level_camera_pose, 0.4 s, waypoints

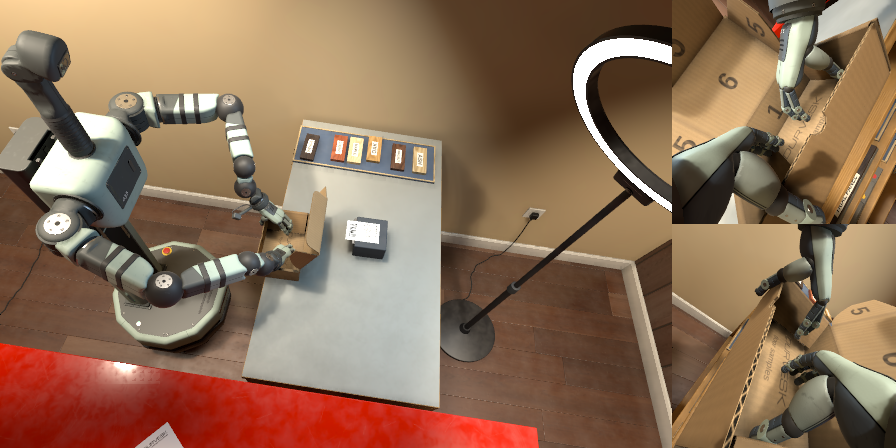R -97 1306 601, 1 100 0, 48 -1 88, 77, tips 11 -3 105, 18 81 105, 3 91 105, -10 82 102. L -121 1282 720, 1 100 0, -94 1 35, 81, tips 14 9 103, 18 -89 104, 3 -90 106, -10 -92 101. Base. Camera 2179, 6 86 50, 100 -7 0
R476826400501600500548499588077t500500500i500500500m500500500r500500500 L470820430501600500406501535081t500500500i500500500m500500500r500500500 B500500500

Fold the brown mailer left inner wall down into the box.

R475831399498600498548502588041t502524500i499487501m500489501 L470822432501600500408501540081t497496501i500501501m500501499r499504502
